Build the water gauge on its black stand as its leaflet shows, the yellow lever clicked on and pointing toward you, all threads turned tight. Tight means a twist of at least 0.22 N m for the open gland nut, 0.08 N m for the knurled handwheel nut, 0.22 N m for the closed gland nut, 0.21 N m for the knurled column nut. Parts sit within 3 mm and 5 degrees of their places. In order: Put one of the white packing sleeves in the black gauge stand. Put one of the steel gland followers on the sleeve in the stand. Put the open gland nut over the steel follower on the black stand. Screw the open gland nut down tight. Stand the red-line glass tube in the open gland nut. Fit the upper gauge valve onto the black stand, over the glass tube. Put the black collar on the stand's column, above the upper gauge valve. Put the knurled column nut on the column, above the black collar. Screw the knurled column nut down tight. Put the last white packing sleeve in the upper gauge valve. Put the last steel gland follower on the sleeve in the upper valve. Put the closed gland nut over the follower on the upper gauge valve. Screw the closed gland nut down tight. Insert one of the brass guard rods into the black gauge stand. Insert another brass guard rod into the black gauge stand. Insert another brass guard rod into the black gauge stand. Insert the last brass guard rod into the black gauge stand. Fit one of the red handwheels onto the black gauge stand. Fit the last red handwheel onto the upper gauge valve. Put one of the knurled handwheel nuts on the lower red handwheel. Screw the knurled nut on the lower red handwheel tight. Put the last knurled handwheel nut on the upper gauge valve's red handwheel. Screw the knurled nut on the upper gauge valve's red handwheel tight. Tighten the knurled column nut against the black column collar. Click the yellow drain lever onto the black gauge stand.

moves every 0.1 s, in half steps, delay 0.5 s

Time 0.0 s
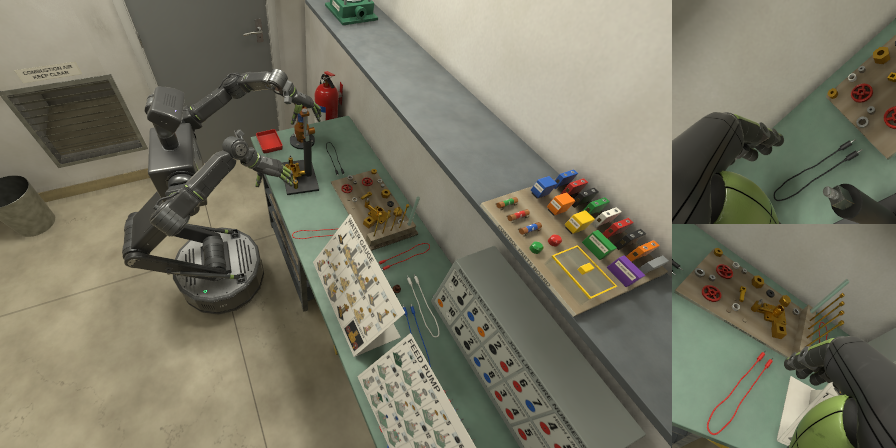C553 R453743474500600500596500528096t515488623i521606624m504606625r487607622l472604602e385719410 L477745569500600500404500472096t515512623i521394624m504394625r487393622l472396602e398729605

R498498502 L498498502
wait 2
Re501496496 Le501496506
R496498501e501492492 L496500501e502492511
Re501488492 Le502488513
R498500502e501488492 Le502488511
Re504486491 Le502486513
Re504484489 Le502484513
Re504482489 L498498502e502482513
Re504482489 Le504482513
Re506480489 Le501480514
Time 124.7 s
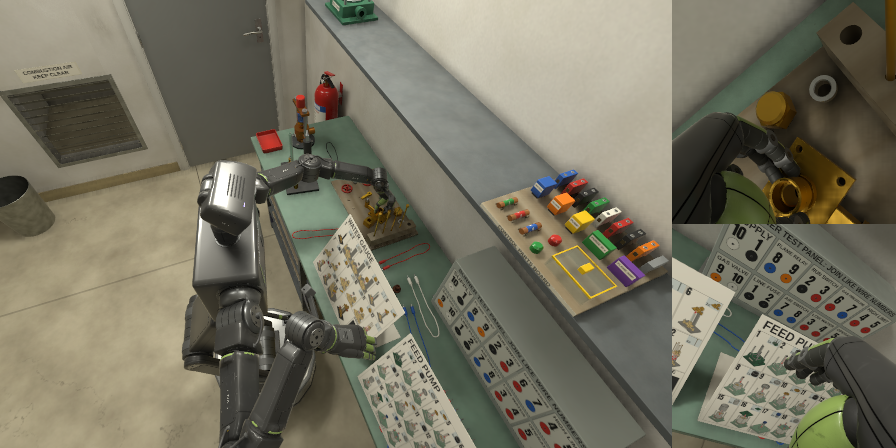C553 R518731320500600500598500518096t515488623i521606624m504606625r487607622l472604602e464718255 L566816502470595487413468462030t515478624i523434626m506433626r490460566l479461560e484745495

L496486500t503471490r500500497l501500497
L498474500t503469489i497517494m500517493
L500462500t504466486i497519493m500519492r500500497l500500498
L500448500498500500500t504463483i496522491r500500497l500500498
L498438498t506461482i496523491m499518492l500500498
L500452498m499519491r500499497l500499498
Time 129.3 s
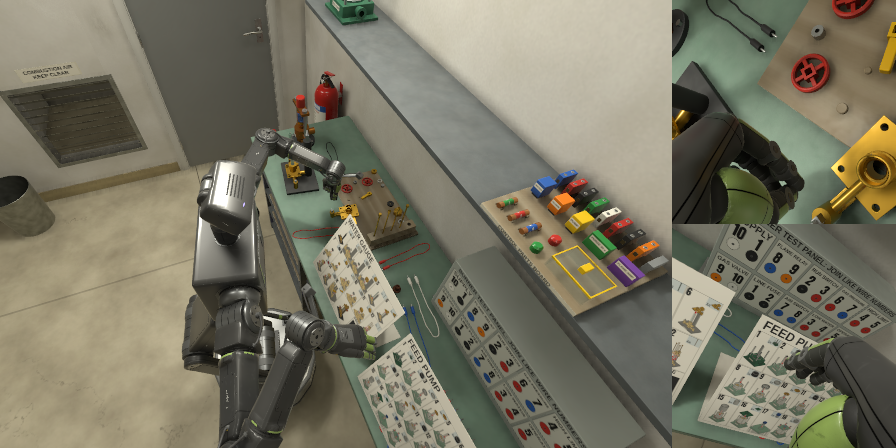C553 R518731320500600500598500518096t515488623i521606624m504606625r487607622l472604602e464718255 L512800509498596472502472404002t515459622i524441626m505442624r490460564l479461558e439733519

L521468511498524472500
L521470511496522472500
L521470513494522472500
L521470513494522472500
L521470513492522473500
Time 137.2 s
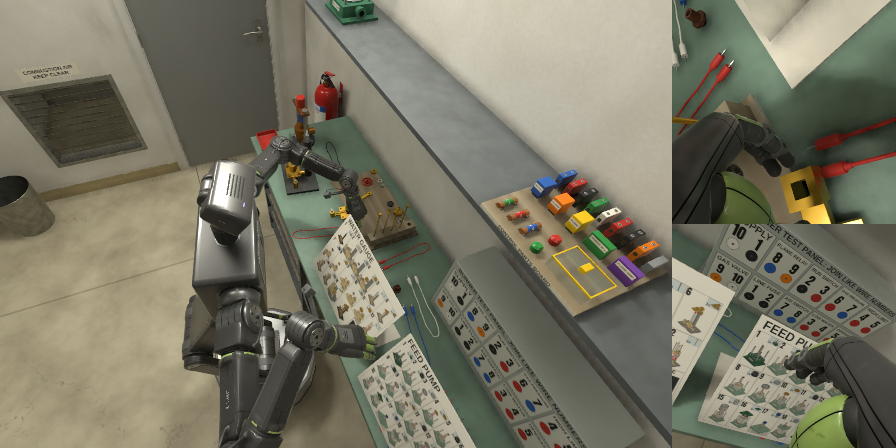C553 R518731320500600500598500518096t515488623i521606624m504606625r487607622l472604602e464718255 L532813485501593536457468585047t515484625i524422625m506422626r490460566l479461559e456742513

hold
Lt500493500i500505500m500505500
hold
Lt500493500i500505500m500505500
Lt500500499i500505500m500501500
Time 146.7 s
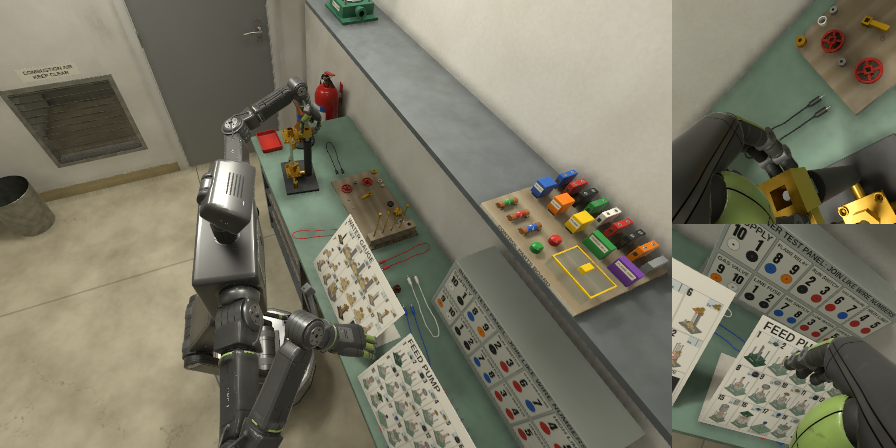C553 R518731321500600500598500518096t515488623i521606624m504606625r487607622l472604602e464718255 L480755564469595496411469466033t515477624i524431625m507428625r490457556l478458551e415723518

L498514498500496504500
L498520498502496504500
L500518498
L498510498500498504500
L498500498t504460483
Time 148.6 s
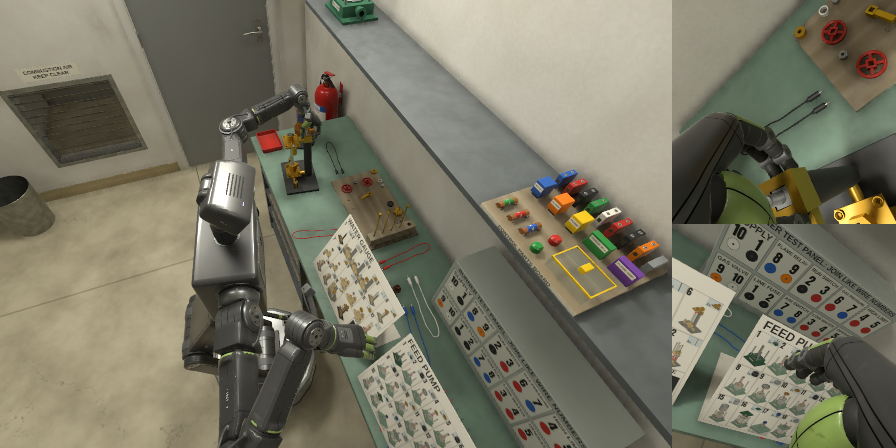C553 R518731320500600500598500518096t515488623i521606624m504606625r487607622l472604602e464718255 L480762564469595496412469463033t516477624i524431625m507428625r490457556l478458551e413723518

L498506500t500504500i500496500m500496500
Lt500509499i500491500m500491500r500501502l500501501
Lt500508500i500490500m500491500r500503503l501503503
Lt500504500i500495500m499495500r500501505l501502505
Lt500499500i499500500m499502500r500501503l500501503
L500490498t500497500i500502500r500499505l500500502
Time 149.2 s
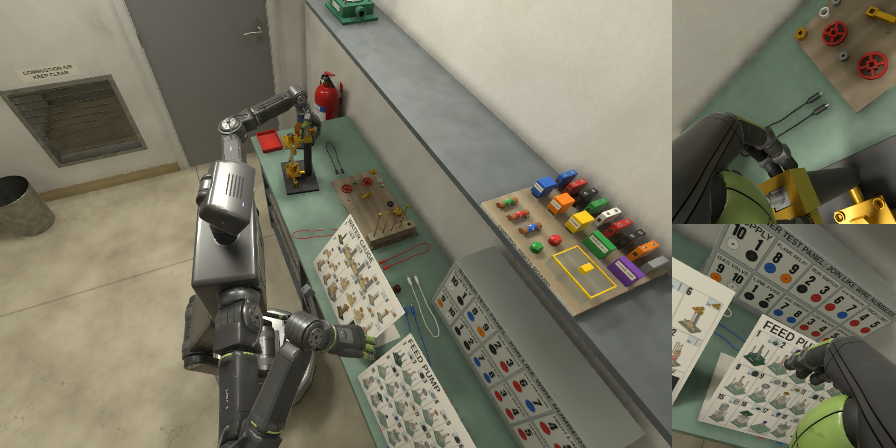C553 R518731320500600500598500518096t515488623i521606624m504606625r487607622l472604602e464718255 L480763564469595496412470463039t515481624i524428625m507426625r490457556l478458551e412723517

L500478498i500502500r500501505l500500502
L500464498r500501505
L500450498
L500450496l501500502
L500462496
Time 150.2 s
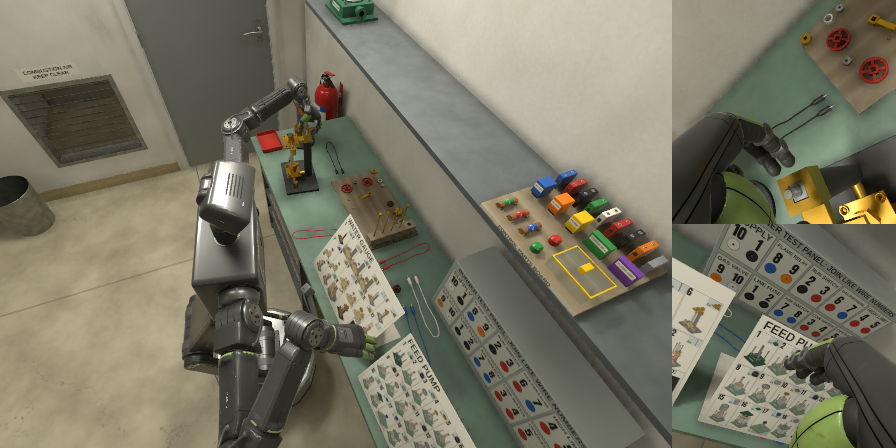C553 R518731320500600500598500518096t515488623i521606624m504606625r487607622l472604602e464718255 L480753564469595496412470463048t515485624i524422625m506422625r490460566l479461558e415723518

hold
hold
L502498500
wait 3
Li500499500m500501500
Lt499506501i498492501m499510497
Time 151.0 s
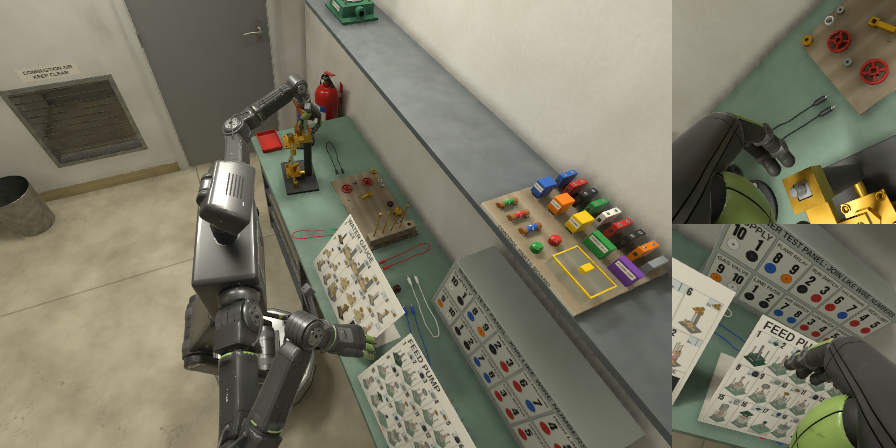C553 R518731320500600500598500518096t515488623i521606624m504606625r487607622l472604602e464718255 L480752564469595496412469463048t515485624i524422625m506422625r490460566l479461559e416723518

Lt499516501i495482501m499528478
Lt500523499i493478499m500533459
Lt501522498i494480497m500523459
Li496489497m501508471
Lt500506499m501502490
Lm501500494
Lm500500497
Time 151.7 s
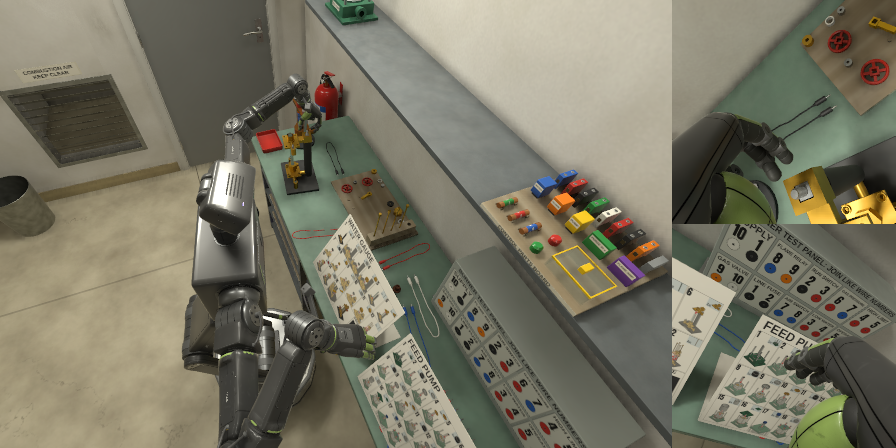C553 R518731320500600500598500518096t515488623i521606624m504606625r487607622l472604602e464718255 L480752564469595496412469463054t514494625i521410627m505442613r490460566l479461559e416723518

hold
B500500496
B500500483
B501500465
B501500450
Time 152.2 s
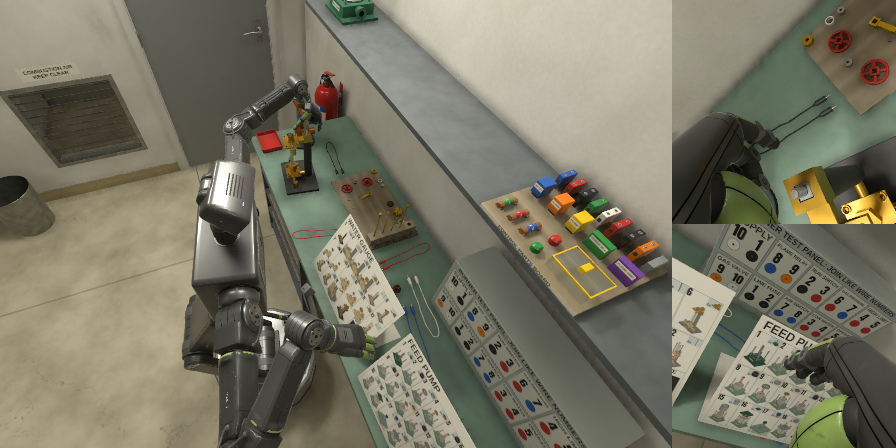C553 R518731320500600500598500518096t515488623i521606624m504606625r487607622l472604602e464718255 L480752564469595496412469463071t515512623i516395623m506457576r490460566l479461559e416723518

B501499443
B502499444
B502500452
B501500467
B500500486
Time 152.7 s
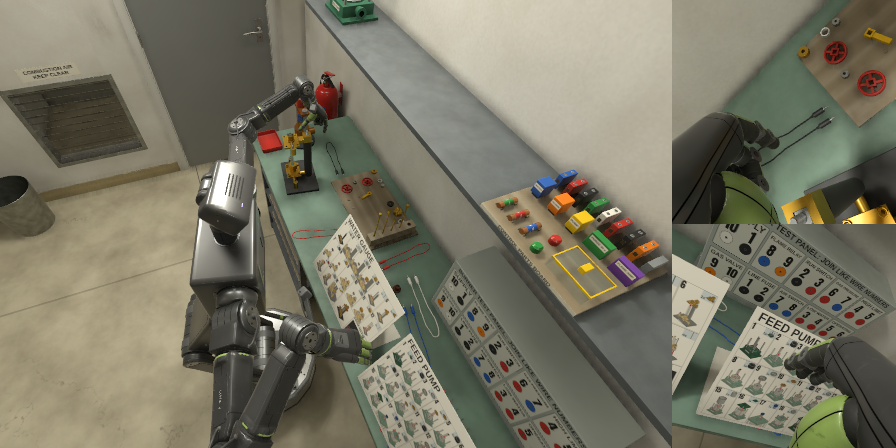C553 R513731314500600499599500511096t515488623i521606624m504606625r487607622l472604602e452718252 L493752560469595498410470469071t515512623i516395623m506457574r490460566l479461559e429723519

hold
hold
hold
hold
hold
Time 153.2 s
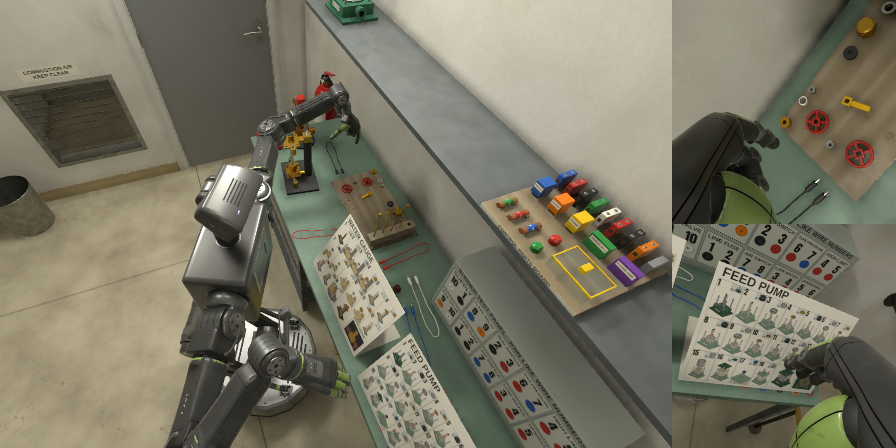C553 R501731300500600500600500493096t515488623i521606624m504606625r487607622l472604602e432718250 L524752546468595504406469485071t515512623i516395623m506457574r490460566l479461559e450723517

hold
L513514492500494498500t500490501i499516500
L528532485501486494500t500489501i500519496
L545548476501478492500t500487501i500517493
L558560470500474490500t500490497i501514484
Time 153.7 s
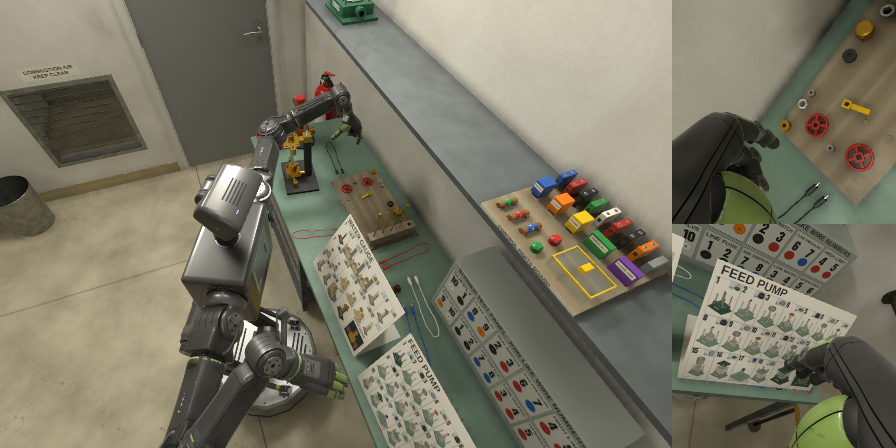C553 R501731301500600499600500494096t515488623i521606624m504606625r487607622l472604602e433718250 L523752547469595504406469485071t515512623i516395623m506457574r490460566l479461559e450723518

L563566467502472489500t500489491i501511488
L564566469502472489500t500487483i500504493
L563566467502474489500t500490485i500502498
L561566467504472489500t500493495i500501498
L561566467504472489500t500492503i502510496m500500498r500500498l500500499
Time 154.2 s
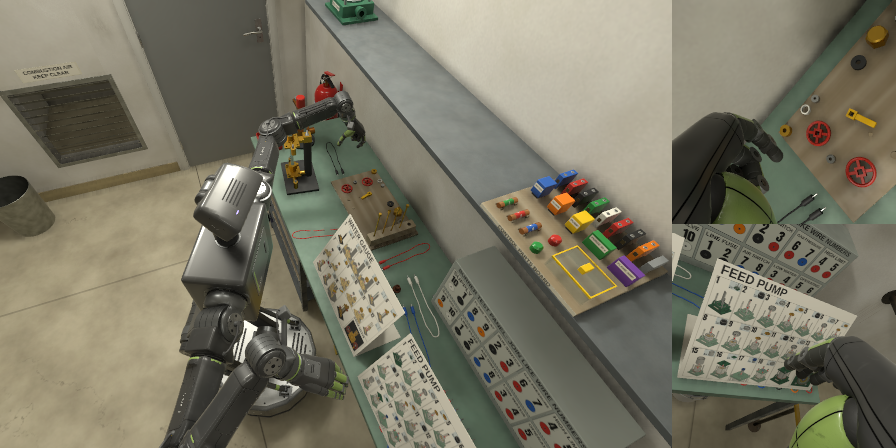C553 R501731301500600499600500494096t515488623i521606624m504606625r487607622l472604602e433718250 L530760543473596500407474473049t515500624i515415619m506457574r490460566l479461559e451724517

L561566467504472489500t500498499i500501500m500499500r499500500l500500501
L564566469504472489500t500493496i501507498m500500498r500500499l500500499
L564564469506472489500t500503495i499496501m500500501r500500501l500500501
L561566467506472489500t500502498
L561566467506472489500
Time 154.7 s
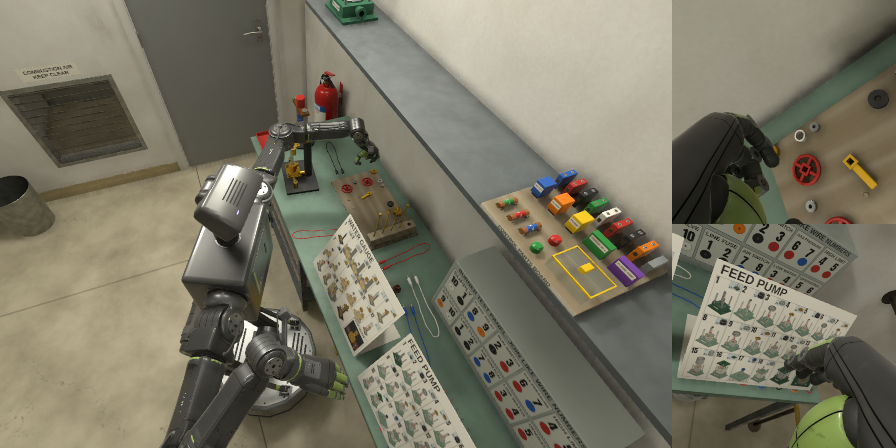C553 R501731301500600499600500494096t515488623i521606624m504606625r487607622l472604602e433718250 L549779534482598496415483449028t516484609i516424607m506457574r490460566l479461559e461728516

L561566467508472490500e572534459
L559562467508474490500
L548546473507480493500
L529532481503486495500
L513514492
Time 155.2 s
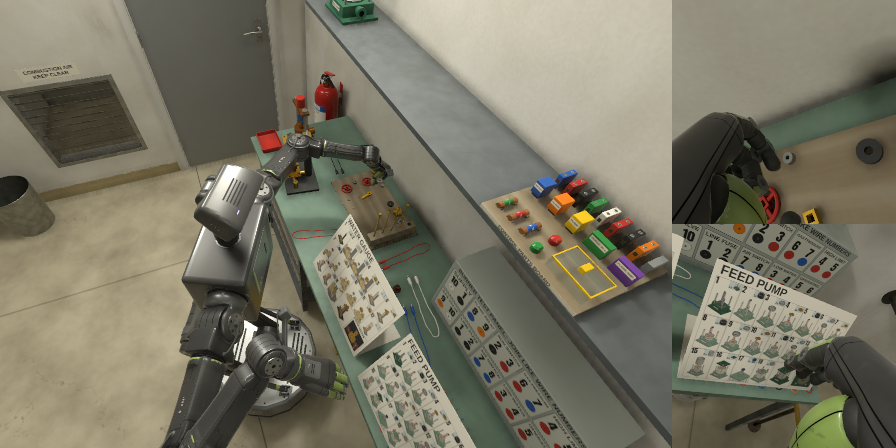C553 R501731301500600500600500494096t515488623i521606624m504606625r487607622l472604602e433718250 L567799525493600496430492429025t516481607i516426607m506456574r490460566l478461560e478738509

L502502498502498498500
hold
hold
hold
hold
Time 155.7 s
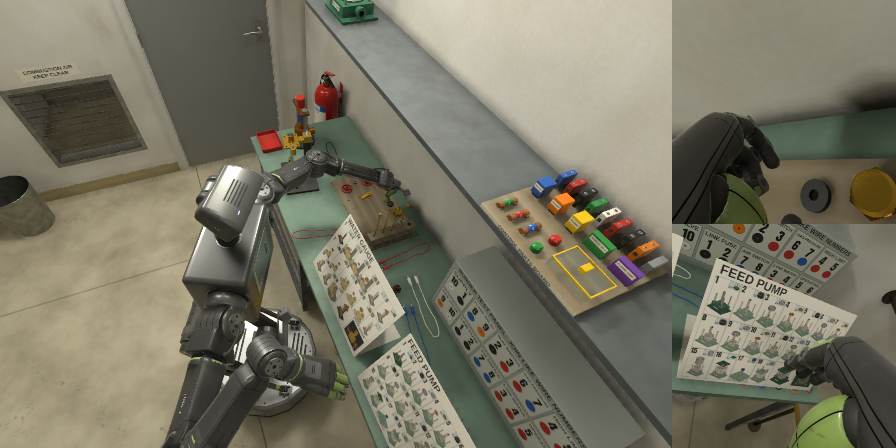C553 R501731301500600500600500494096t515488623i521606624m504606625r487607622l472604602e433718250 L580813518499600499445499417026t516482607i516425607m506456574r490460566l478461560e491745500

L498498500
hold
hold
hold
L498510502
L499526506
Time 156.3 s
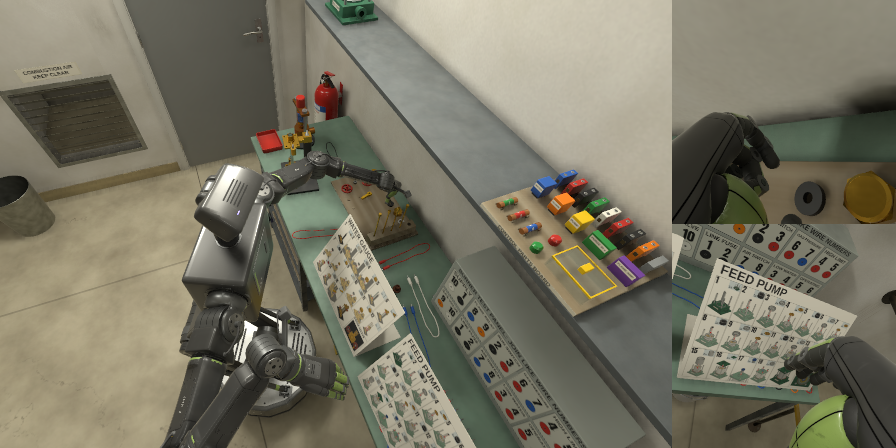C553 R501731301500600500600500494096t515488623i521606624m504606625r487607622l472604602e433718250 L580813518500600500445500416026t516482607i516425607m506456574r490460566l478461560e491745499

L499542506
L499552506
L498544502
L498528500
L498512498
hold
Li500499501
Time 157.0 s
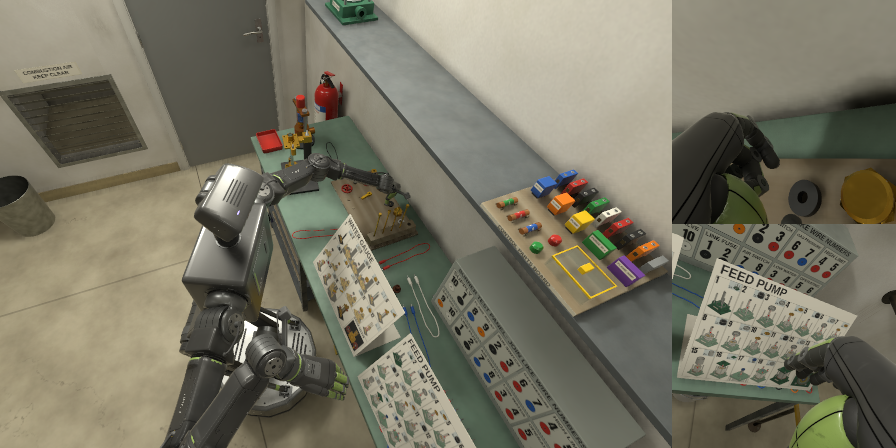C553 R501731301500600500600500494096t515488623i521606624m504606625r487607622l472604602e433718250 L580820520500600500445500416026t516482607i516425607m506456574r490460566l478461560e493749497

Lt501500500
hold
L498498500
Lt501495500i500504501
hold
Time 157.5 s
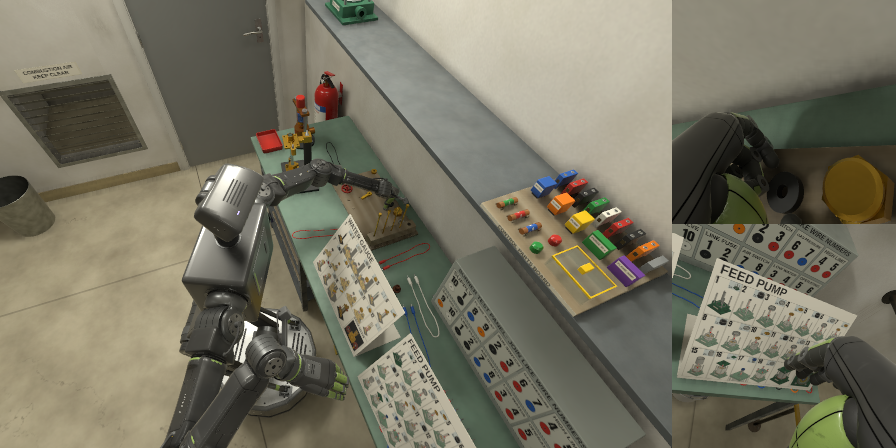C553 R501731301500600500600500494096t515488623i521606624m504606625r487607622l472604602e433718250 L580826520500600500445500416026t516481606i516425607m506456574r490460566l478461560e494751495

Lt500496500i500505500
L498498498i501505500
Li501505500
Lt500498500i500505500
Lt501497500i499500500
Lt500499499i500501499l501500499
Lt500498499i501503499m500500497r500500497l501500497
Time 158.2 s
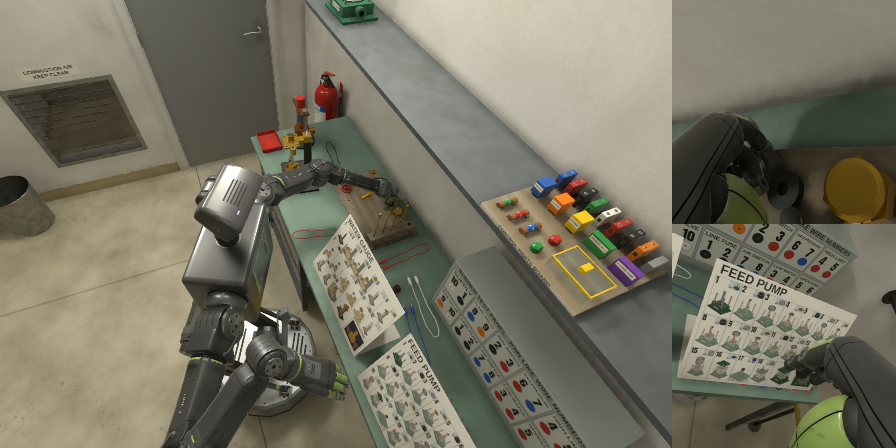C553 R501731301500600500600500494096t515488623i521606624m504606625r487607622l472604602e433718250 L580826520500600500445500416019t517477607i517430607m506456574r490460566l478461560e494751495

hold
Lt500497499i501505499m500500497r500500497
L498492500t500497499m500500497r500500497l501500497
L498484500m500500497r500500497
L498474500t500497499m500500497
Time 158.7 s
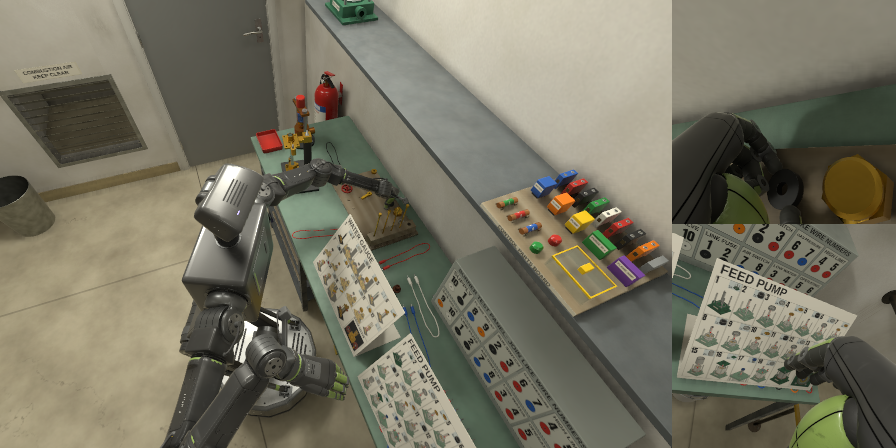C553 R501731301500600500600500494096t515488623i521606624m504606625r487607622l472604602e433718250 L580826520500600500445500416017t517476606i517432607m506456574r490460565l479461559e494751495

L498468500m500500497r500499497l500499498
L500460498
L500456498m500500497
L498470500m500499498r500499499l500499499
hold
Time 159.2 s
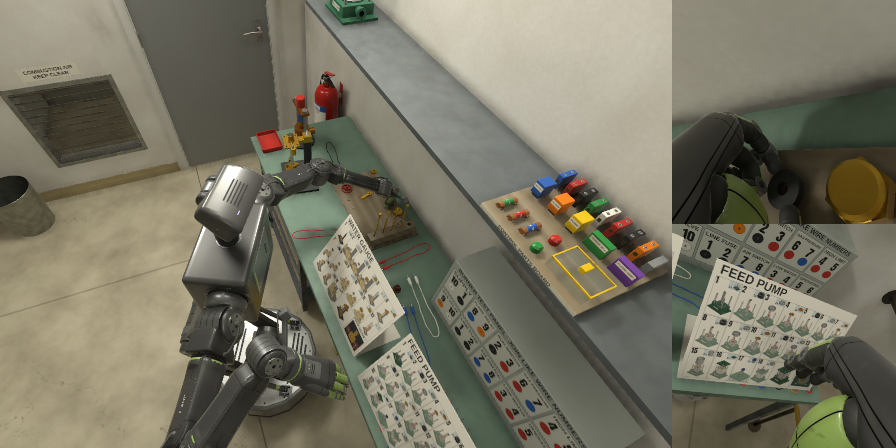C553 R501731301500600500600500494096t515488623i521606624m504606625r487607622l472604602e433718250 L580823520500600500445500416015t517475606i518433608m506456569r490460561l479461555e493750496

hold
Lr499499499
L496494499
L483480505500504500500
L466464514500508500500
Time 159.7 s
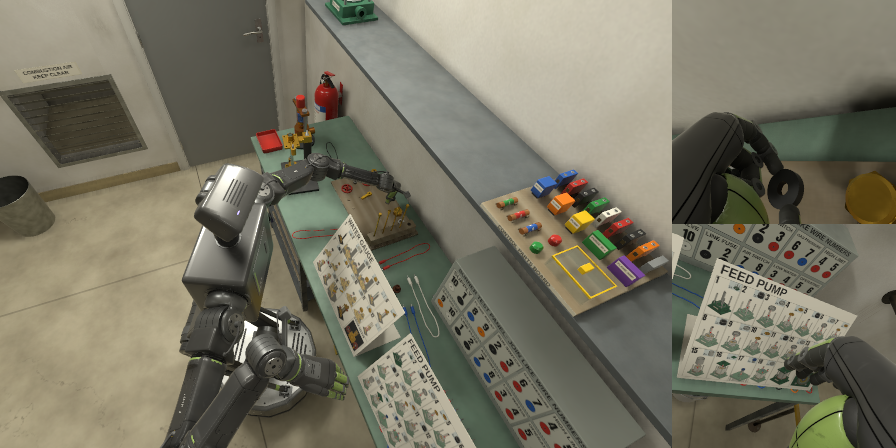C553 R501731301500600500600500494096t515488623i521606624m504606625r487607622l472604602e433718250 L580816520500600500445500416016t517475607i518433608m506455565r490459558l479459553e492747499

L447446523500514500500
L436434528498518500500
L430428531498520500500
L430428531498520500500
L432428530498520500500
L434430528498518500500
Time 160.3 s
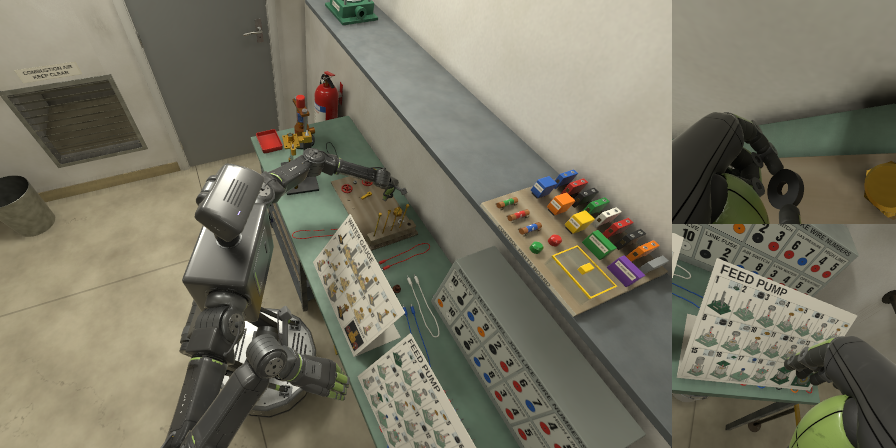C553 R501731301500600500600500494096t515488623i521606624m504606625r487607622l472604602e433718250 L574809523500600501440500420016t517475607i518433608m506455565r490458558l478459553e483742506

L432428528500518500500
L432426528500520500500
L432426528498520500500
L432428528498520500500
L432428530498520500500e429480498
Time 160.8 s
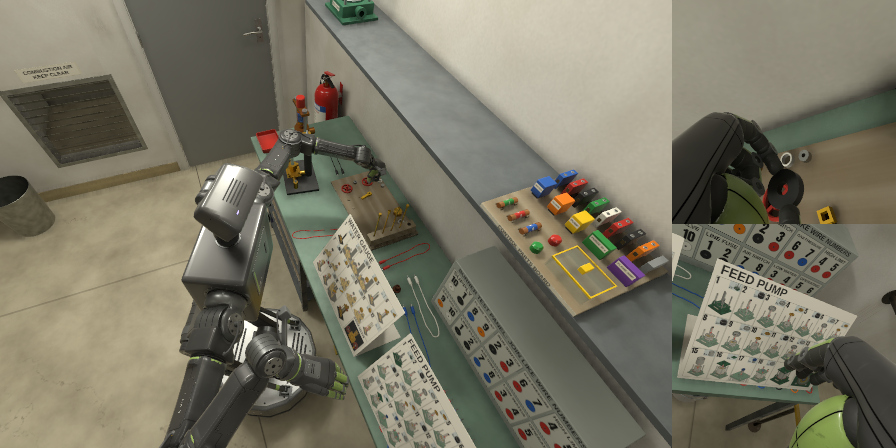C553 R501731301500600500600500494096t515488623i521606624m504606625r487607622l472604602e433718250 L555790531500600500427500432016t517475607i518433608m506455565r490458558l478459553e461730516

L432428530498520500500e436484495
L432432528500520500500e440484492
L428438531500520502500
L423446534500522500500
L415456537498524500500
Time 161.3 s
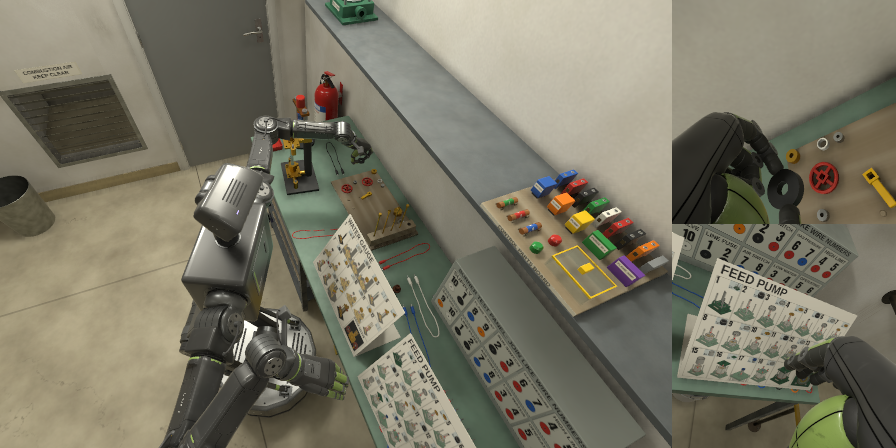C553 R501731301500600500600500494096t515488623i521606624m504606625r487607622l472604602e433718250 L537770540500600500415500447016t517475607i518433608m506455565r490458558l478459553e440720517

L411470538498526500500
L409482538500528500500
L409490538500528502500
L410494540500528502500
L412498540500528500500
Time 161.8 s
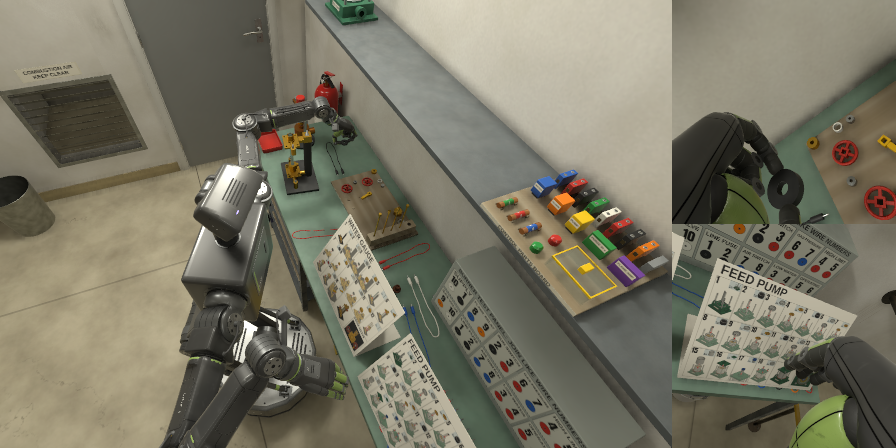C553 R501731301500600500600500494096t515488623i521606624m504606625r487607622l472604602e433718250 L516755549500600500406500465016t517475607i518433608m506455565r490458558l478459553e423716514

L413498538500526500500
L432498528500520500500
L454498518500514502500
L479498508500508502500
L496496501
